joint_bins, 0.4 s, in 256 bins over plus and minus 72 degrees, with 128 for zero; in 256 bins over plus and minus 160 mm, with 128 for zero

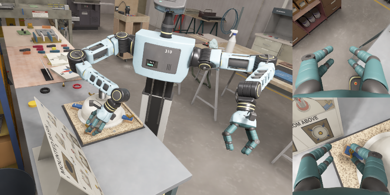R joints 73 39 -95 108 -131 106 46, 466 -228 67, 23 -53 -82, -91 -41 0, 44, tips 18 -30 131, 19 30 131, -19 34 132, -19 -29 131. L joints -37 103 36 110 -102 52 -55, 555 383 231, 61 -1 -79, -1 -100 0, 38, tips 18 27 131, 19 -27 131, -19 -27 131, -19 27 130. Torso joints 773. Base. Camera 1177 127 712, -86 -14 -50, -23 96 13

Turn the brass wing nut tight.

130 132 128 119 127 120 118 101 128 128 128 128 128 128 128 126 127 128 128 128 128 128 128 128 128 128 128 86 128 128 128 128 128 128 128 128 128 128 128 128 128 128 128 128
